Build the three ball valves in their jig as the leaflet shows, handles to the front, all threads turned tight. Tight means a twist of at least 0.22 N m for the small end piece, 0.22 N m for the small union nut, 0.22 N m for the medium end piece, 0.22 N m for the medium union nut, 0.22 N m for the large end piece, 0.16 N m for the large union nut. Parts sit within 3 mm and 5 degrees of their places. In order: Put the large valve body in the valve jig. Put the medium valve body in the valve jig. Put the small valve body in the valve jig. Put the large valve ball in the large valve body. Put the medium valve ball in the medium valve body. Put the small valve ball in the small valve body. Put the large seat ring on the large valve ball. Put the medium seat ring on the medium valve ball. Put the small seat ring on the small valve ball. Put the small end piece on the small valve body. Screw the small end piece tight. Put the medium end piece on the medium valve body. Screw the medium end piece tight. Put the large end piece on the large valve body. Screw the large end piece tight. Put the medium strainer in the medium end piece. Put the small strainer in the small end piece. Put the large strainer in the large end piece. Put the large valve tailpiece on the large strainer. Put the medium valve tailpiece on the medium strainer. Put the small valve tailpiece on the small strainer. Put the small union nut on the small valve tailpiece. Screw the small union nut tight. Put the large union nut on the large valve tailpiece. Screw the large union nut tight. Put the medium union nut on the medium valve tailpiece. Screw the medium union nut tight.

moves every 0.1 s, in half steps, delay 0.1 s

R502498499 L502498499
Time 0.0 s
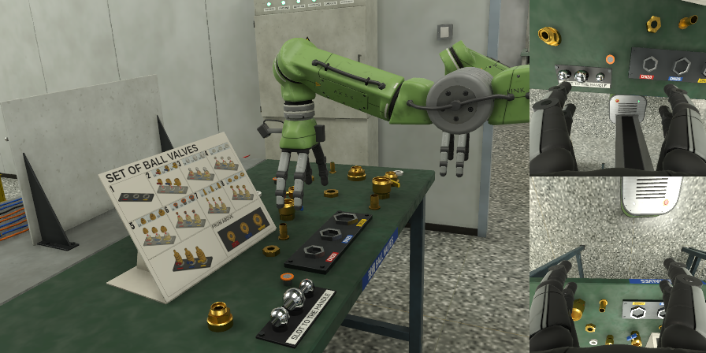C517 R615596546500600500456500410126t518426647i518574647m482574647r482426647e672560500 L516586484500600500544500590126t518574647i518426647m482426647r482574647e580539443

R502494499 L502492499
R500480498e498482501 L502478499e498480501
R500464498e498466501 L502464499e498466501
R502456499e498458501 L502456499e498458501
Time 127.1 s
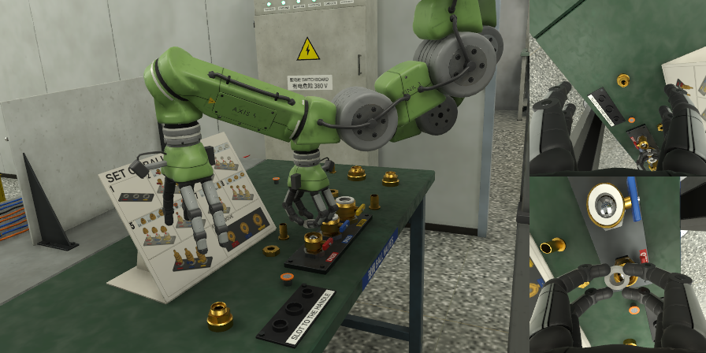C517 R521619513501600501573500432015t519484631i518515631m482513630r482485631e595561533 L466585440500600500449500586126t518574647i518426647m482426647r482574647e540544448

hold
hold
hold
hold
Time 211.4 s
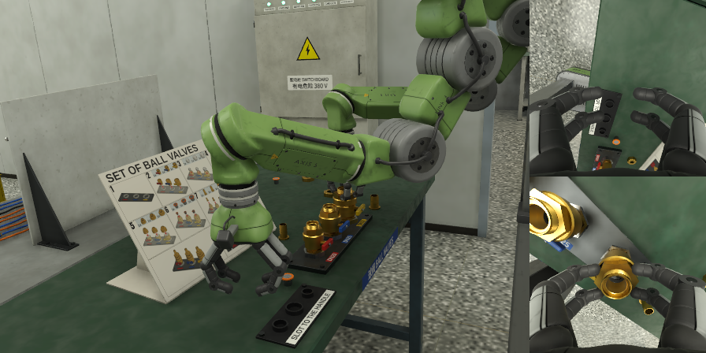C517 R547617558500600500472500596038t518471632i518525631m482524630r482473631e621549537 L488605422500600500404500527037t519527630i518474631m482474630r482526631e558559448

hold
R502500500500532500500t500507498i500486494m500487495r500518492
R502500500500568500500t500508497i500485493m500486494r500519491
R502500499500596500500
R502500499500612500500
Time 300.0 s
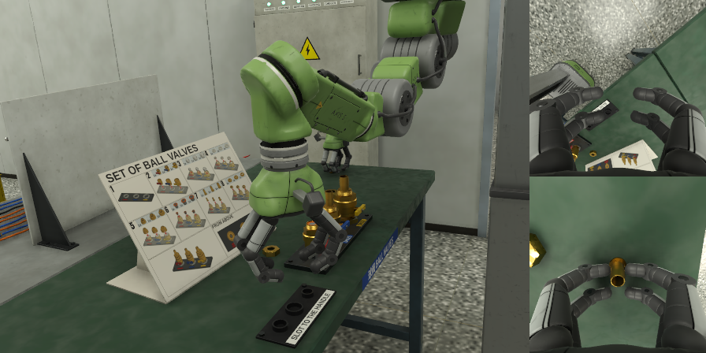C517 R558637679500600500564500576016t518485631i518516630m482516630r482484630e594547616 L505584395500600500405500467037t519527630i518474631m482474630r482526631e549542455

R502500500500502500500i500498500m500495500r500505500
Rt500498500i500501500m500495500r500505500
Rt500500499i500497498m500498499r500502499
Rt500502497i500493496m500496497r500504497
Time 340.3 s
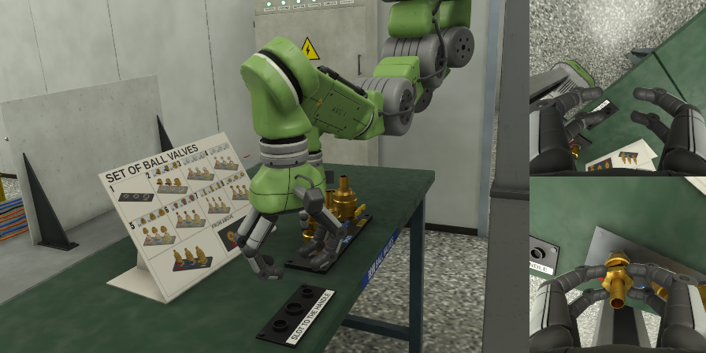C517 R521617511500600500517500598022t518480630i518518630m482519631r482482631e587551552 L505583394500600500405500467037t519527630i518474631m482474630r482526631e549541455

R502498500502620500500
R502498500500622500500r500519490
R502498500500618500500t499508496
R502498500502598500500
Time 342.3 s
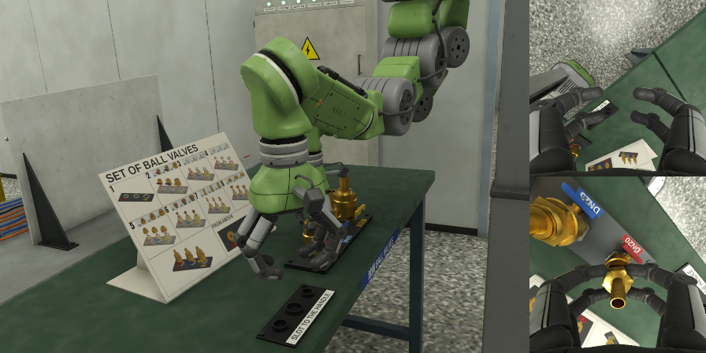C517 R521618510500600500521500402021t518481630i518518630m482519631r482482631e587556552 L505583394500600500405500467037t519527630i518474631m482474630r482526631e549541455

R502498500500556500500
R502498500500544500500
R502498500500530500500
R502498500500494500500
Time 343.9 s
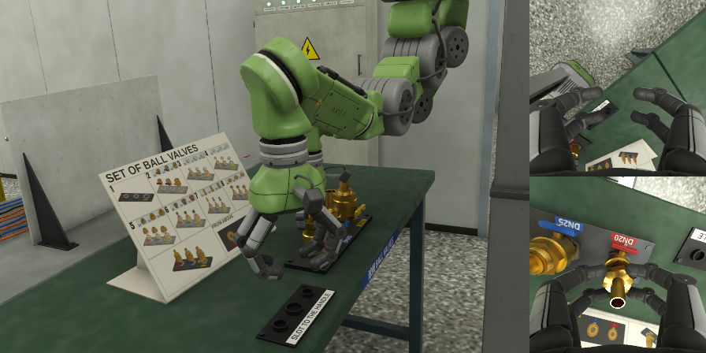C517 R521618511500600500479500402022t518480630i518518630m482519631r482483631e587557552 L505583394500600500405500467037t519527630i518474631m482474630r482526631e549541455

hold
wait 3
R502496500t500505497i500492496m500490495r500510495
R502492500t500501500i500499500m500499500r500501500
Rt500499500i500501500m500501500r500499500
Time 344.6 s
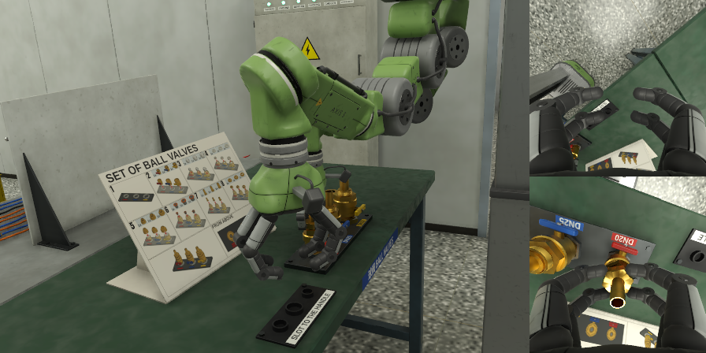C517 R521618510500600500481500402022t518480630i518518630m482519631r482482631e587557552 L505583394500600500405500467037t519527630i518474631m482474630r482526631e549541455

R502488500t500498500i500502500m500502500r500498500
R504478501t500497500i500503500m500503500r500497500
R504466501t500497500i500503500m500503500r500497500
R504452501t500492501i500509500m500508500r500490500
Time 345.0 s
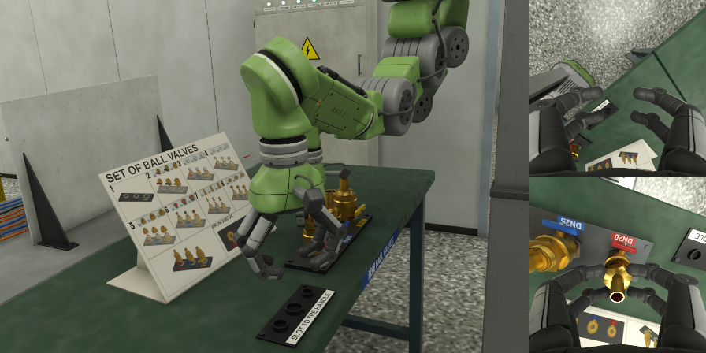C517 R521615510499600500480500402025t518478630i518519631m482520631r482481631e587556552 L505583394500600500405500467037t519527630i518474631m482474630r482526631e549541455

R503442505t500491500i500511500m500510499r500488499
R507442529500494498500r500490499
R514450559500486498500
R523460597500478500500t500499500
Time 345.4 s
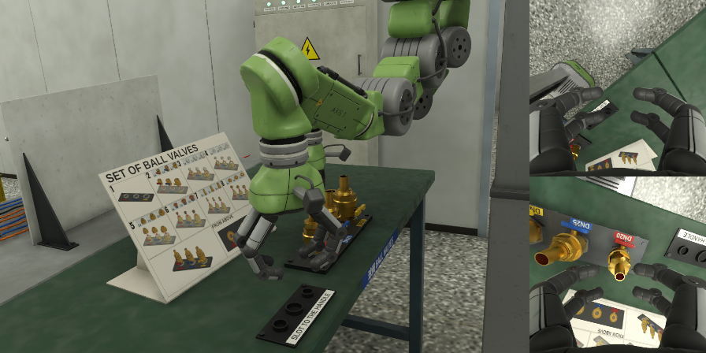C517 R522604513500600500482500402044t518469631i518529631m482529631r482470631e587555553 L505583394500600500405500467037t519527630i518474631m482474630r482526631e549541455

R530470625500470500500
R533482638500464498500
R532492642502462499500
R532502642502460499500
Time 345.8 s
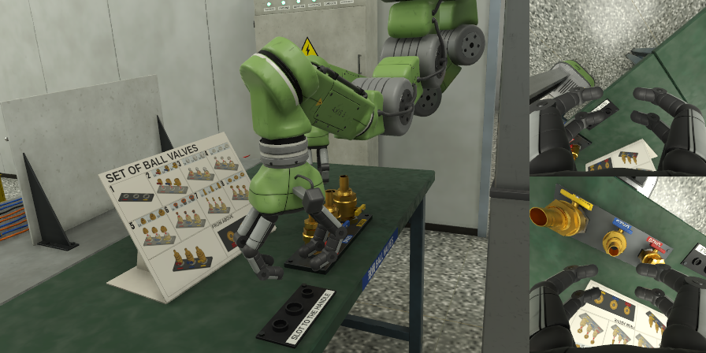C517 R527597536499600499502499400047t518468631i518531631m482531630r482468631e597555564 L505583395500600501405500467037t519527630i518474631m482474630r482526631e549541455

R530508642502456499500
R530516642502454499500
R533522640502454499500
R533530640502456500500
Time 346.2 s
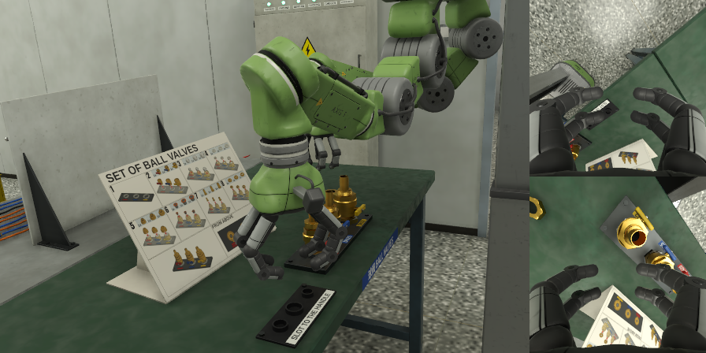C517 R533598566500600499532499405047t518468631i518531631m482531630r482468631e608554571 L505583394500600501405500467037t519527630i518474631m482474630r482526631e549541454

R533538640504456501500
R532548636504458501500
R531558632502460499500
R529570623502464499500
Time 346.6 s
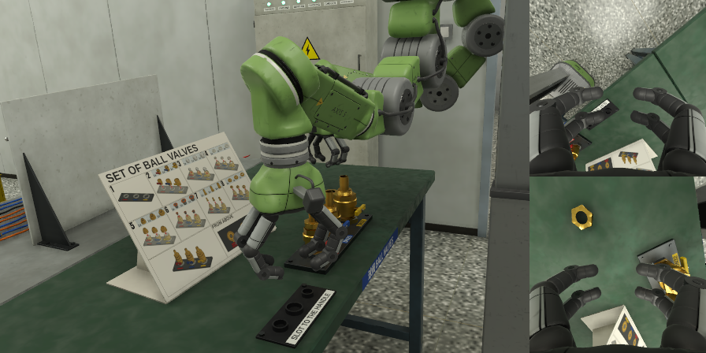C517 R540606594500600499560499420047t518468631i518531631m482531630r482468631e613555573 L505583394500600500405500467037t519527630i518474631m482474630r482526631e549541455

R526576610502470500500
R520572583502478500500
R513558555504484501500
R508534527
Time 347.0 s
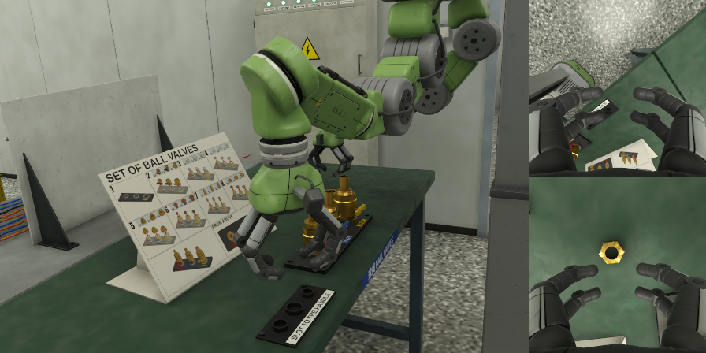C517 R545620616501600499576498435047t518468631i518531631m482531630r482468631e610557577 L505583394500600500405500467037t519527630i518474631m482474630r482526631e549541454

R506512510
hold
hold
R502518500500498502500
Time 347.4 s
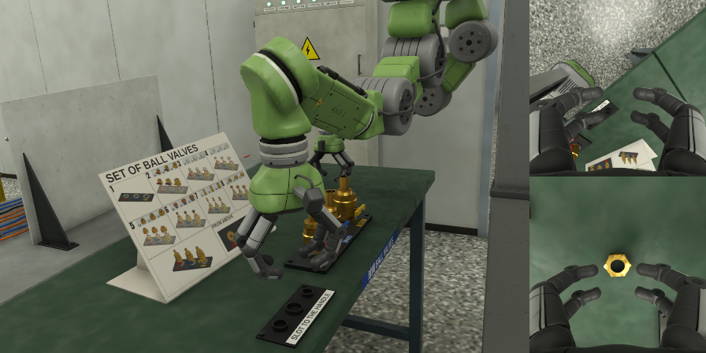C517 R546625620500600500578500438047t518468631i518531631m482531630r482468631e610558578 L505583394500600500405500467037t519527630i518474631m482474630r482526631e549541454

R502536500500496502500t500502500i500496499m500496499r500504499
R502550500t500501500i500499500m500499500r500501500
R502552500t500502500i500497499m500497499r500503499
R502544500t501500500i500502501m500501501r500499501
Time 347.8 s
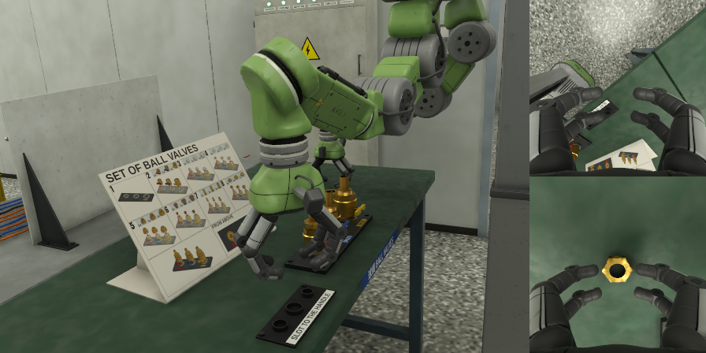C517 R545631620500600500580500439044t518469631i518529630m482530630r482470630e609560578 L505583394500600500405500467037t519527630i518474631m482474630r482526631e549541454

R502530500
Rt500499500
R502504500i500501500m500501500r500499500
hold
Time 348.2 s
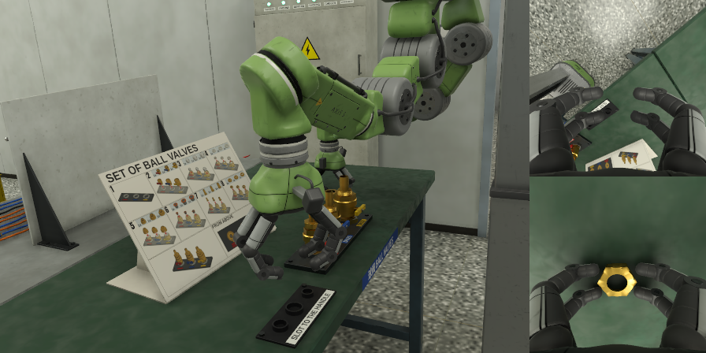C517 R546638620500600500580500439045t519469631i518531631m482530631r482469631e609561578 L505583394500600500405500467037t519527630i518474631m482474630r482526631e549541454

hold
R502498500500498500500t500501500i500497500m500497500r500503500
Rt500507500i500491500m500494500r500509500
Rt500510500i500495500m500495500r500507500
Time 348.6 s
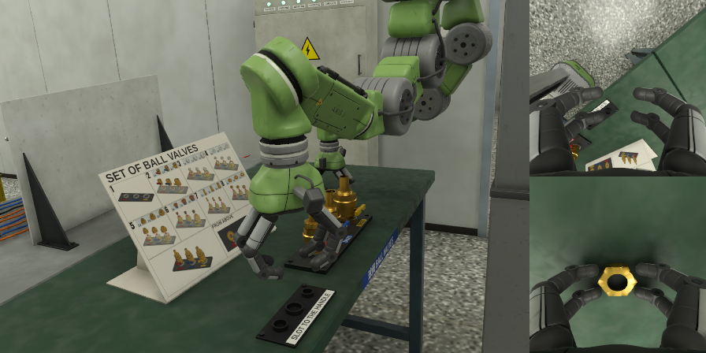C517 R545638620500600500580500440045t518469631i518530631m482530631r482470631e609561578 L505583394500600500405500467037t519527630i518474631m482474630r482526631e549541454

R504500501t500505500i500495500m500495500r500505500
Rt500502500i500495500m500495500r500505500
Rt500496500i500499500m500499500r500501500
Rt500499499i500496498m500497499r500504498
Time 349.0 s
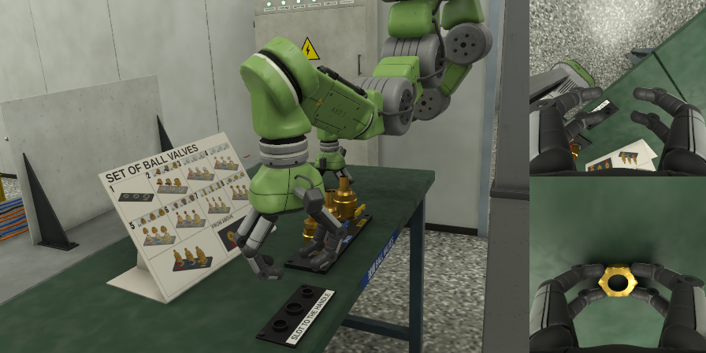C517 R546638620500600500580500440032t518476631i518524631m482524631r482477631e609561578 L505583394500600500405500467037t519527630i518474631m482474630r482526631e549541454

Rt500502498i500493496m500494497r500507496
R501498502t500505497i500490495m500491496r500510495
R501494502t500505498m500491496r500511495
R502486500
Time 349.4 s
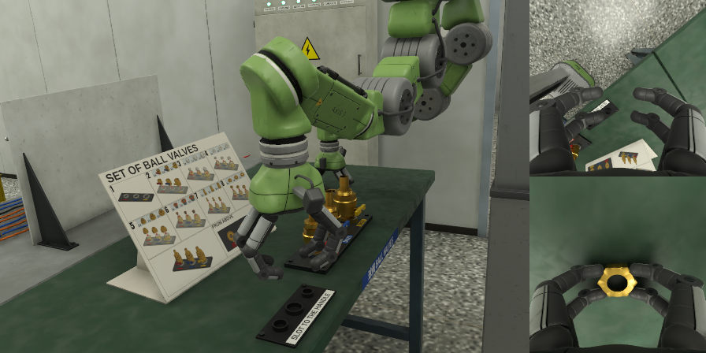C517 R546638620500600500580500440031t518476630i518523630m482523630r482477630e609561578 L505583394500600500405500467037t519527630i518474631m482474630r482526631e549541454

R502476499500498500500
R503452497500478500500
R502428490500454500500e508476494
R502408482500428500500
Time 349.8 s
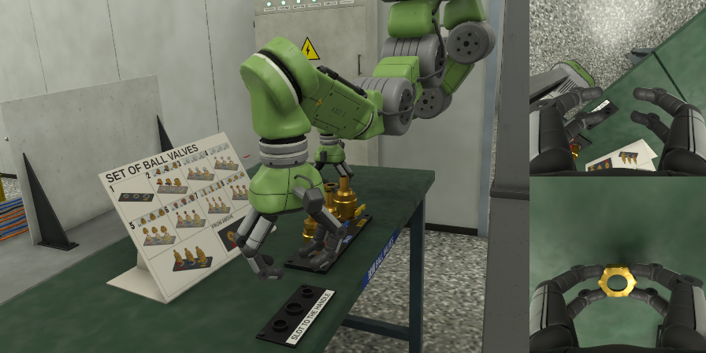C517 R545631619500600500586500449031t518476630i518523630m482523630r482477630e610560577 L505583394500600500405500467037t519527630i518474631m482474630r482526631e549541454

R503400470498410500500
R504404460498400500500
R504414451498398500500
R504428441498398500500
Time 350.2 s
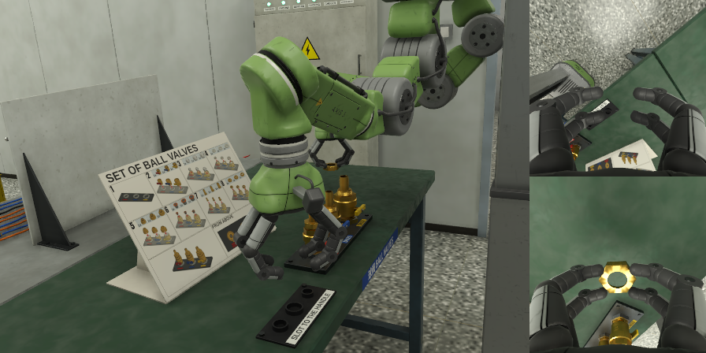C517 R546611612499600500599501512031t518476630i518523630m482522630r482477630e613553575 L505583394500600500405500467037t519527630i518474631m482474630r482526631e549541454

R504438435498398500500
R504450429499398498500
R504458425500398498500
R506468419498398500500
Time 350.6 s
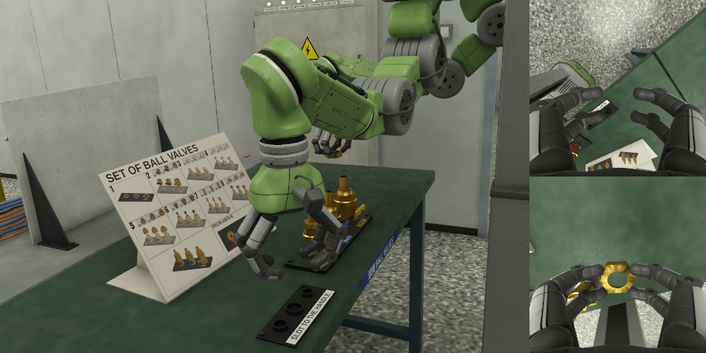C517 R546598598500600500565500576031t518476630i518523630m482522630r482477630e617546572 L505583394500600500405500467037t519527630i518474631m482474630r482526631e549541454

R505476415498398500500
R506488409498398500500
R505498404498400500500
R506514401498402500500
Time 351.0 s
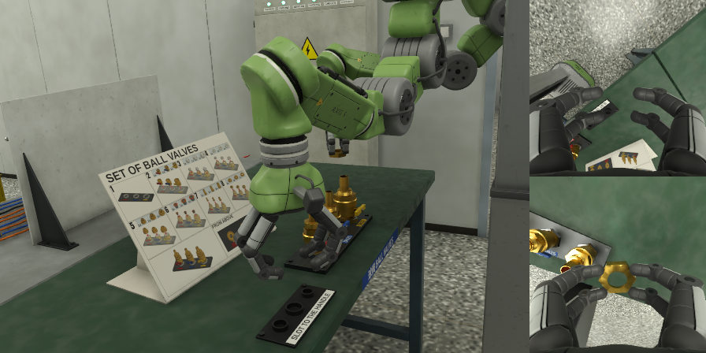C517 R547594579500600501496499600031t518476630i518523630m482522630r482477630e622541571 L505583394500600500405500467037t519527630i518474631m482474630r482526631e549541455

R506528401498406500500
R504536417498426500500
R503536441496448499500
R503524470496474499500
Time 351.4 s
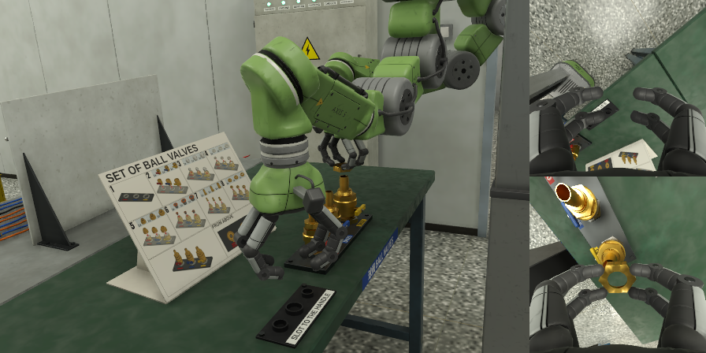C517 R547599560501600501440499580031t518476630i518523630m482522630r482477630e623541573 L505583394500600500405500467037t519527630i518474631m482474630r482526631e549541455

R502510490498492501500
hold
hold
hold
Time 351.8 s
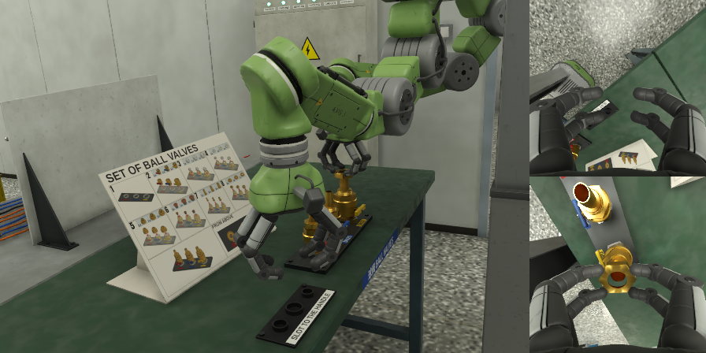C517 R547602558500600500434500575031t518476630i518523630m482522630r482477630e623542573 L505583394500600500405500467037t519527630i518474631m482474630r482526631e549541455

R501498502
R501500504
R503504503
R504508501
R502510500
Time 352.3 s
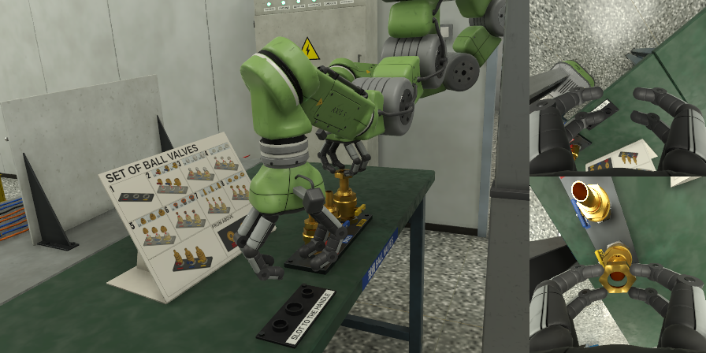C517 R547602558500600500434500575031t518476630i518523630m482522630r482477630e623543573 L505583394500600500405500467037t519527630i518474631m482474630r482526631e549541455

R501510502
R501510502
R502512500
R502512500
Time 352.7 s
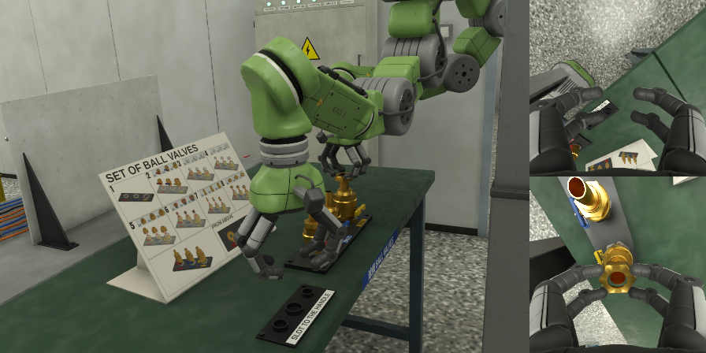C517 R547604558500600500434500575031t518476630i518523630m482522630r482477630e623544573 L505583394500600500405500467037t519527630i518474631m482474630r482526631e549541455

R502510500
R501510502
R501510502
R501510502
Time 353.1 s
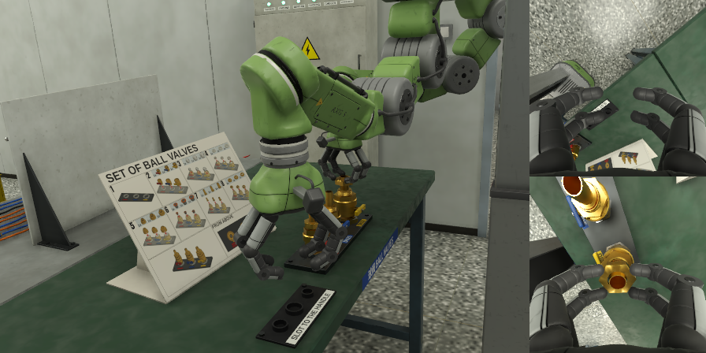C517 R547607558500600500434500575031t518476630i518523630m482522630r482477630e623544573 L505583394500600500405500467037t519527630i518474631m482474630r482526631e549541455

R502510500
R502510500
R502510500
R502510500
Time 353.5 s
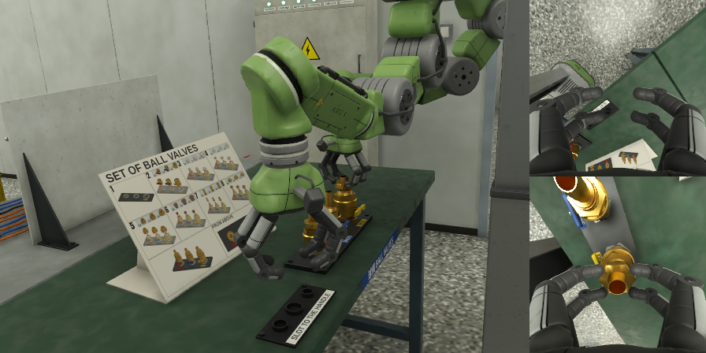C517 R547610558500600500434500575031t518476630i518523630m482522630r482477630e623545573 L505583394500600500405500467037t519527630i518474631m482474630r482526631e549541455

R502510500
R502510500
R501510502
hold
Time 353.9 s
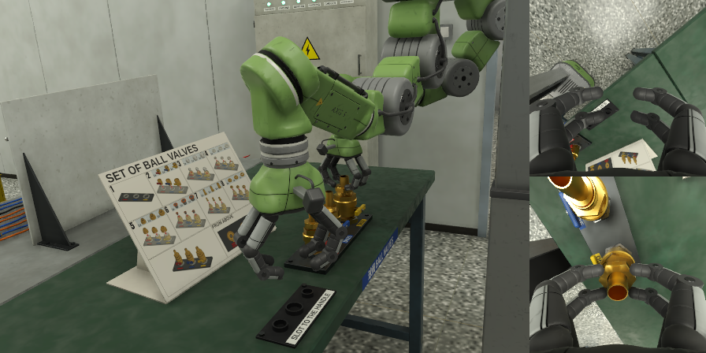C517 R547612558500600500434500575031t518476630i518523630m482522630r482477630e623546573 L505583394500600500405500467037t519527630i518474631m482474630r482526631e549541455

hold
hold
hold
R504506501500532500500t500506497i500489496m500491497r500512495
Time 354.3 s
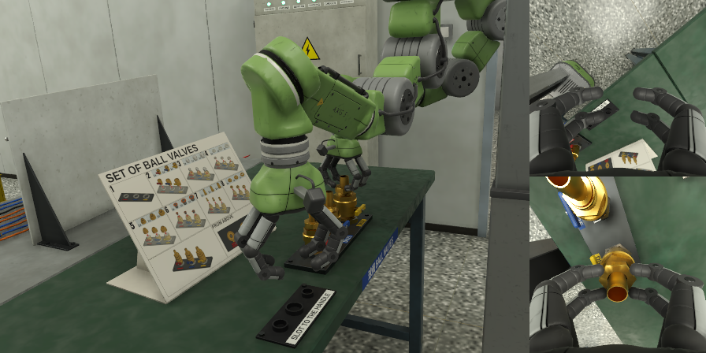C517 R547612558500600500434500575031t518476630i518523630m482522630r482477630e623546573 L506583394500600500405500467037t519527630i518474631m482474630r482526631e549541455

R504506501500568500500i500489495m500491496
R504506501500598500500m500490496
R504506501500614500500i500488495
R504506501500620500500
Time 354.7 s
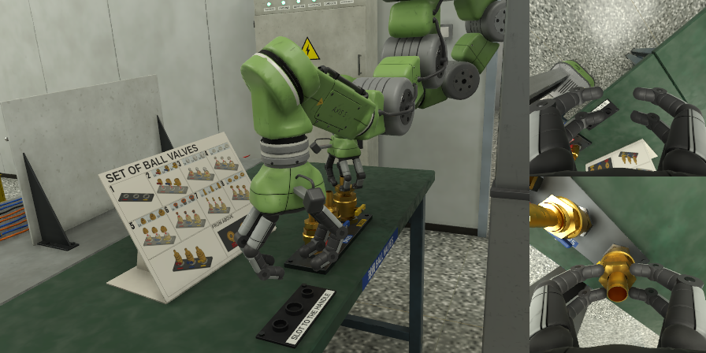C517 R547612558500600500481500598031t518476630i518523630m482522630r482477630e623548573 L506583394500600500405500467037t519527630i518474631m482474630r482526631e549541455

R504506501500622500500
R502506500500622500500
R502506500500622500500
R502506500500622500500
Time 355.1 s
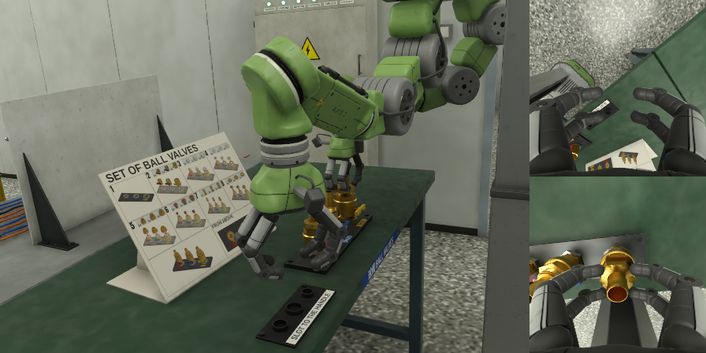C517 R547612558500600500563500577031t518476630i518523630m482522630r482477630e623551573 L506583394500600500405500467037t519527630i518474631m482474630r482526631e549541455

R502506500500622500500
R502504500500622500500
R502504500500622500500
R502504500500620500500
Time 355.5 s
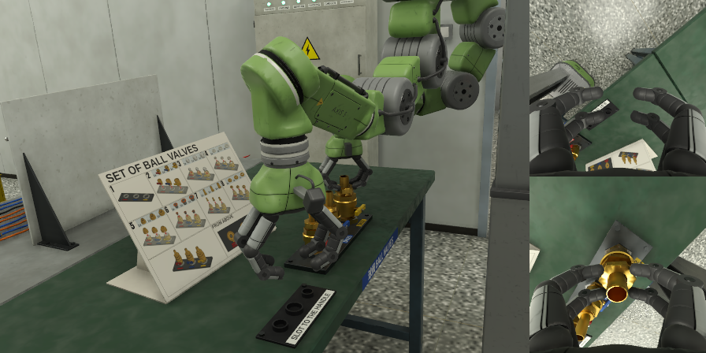C517 R547612558499600500600501500031t518476630i518523630m482522630r482477630e623554573 L506583394500600500405500467037t519527630i518474631m482474630r482526631e549541454

R501504502500622500500
R501504502500622500500
R501502502500622498500
R501502502500622498500
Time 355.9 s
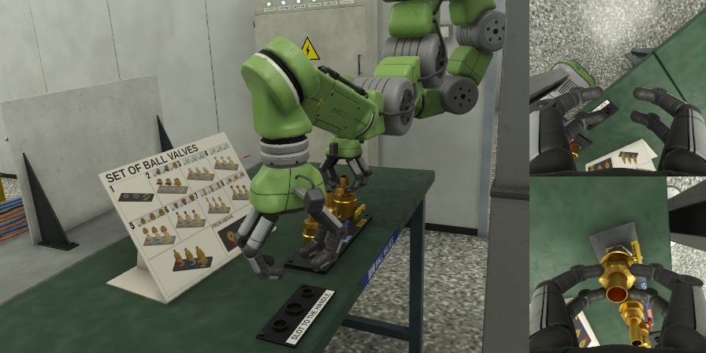C517 R547612558499600500564501423031t518476630i518523630m482522630r482477630e623557573 L506583394500600500405500467037t519527630i518474631m482474630r482526631e549541455

R501502502500622500500
R501502502500622500500
R501502502500622500500
R501500502500620500500
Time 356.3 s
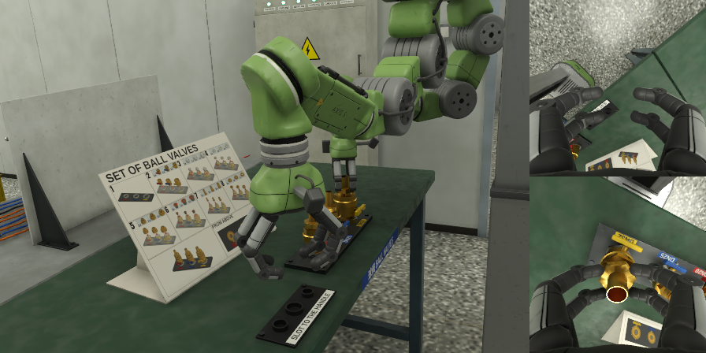C517 R547612558500600500481500402031t518476630i518523630m482522630r482477630e622560573 L505583394500600500405500467037t519527630i518474631m482474630r482526631e549541455

R501500502500620500500
R503500503500620500500
R503500503500620500500
R503500503500620500500
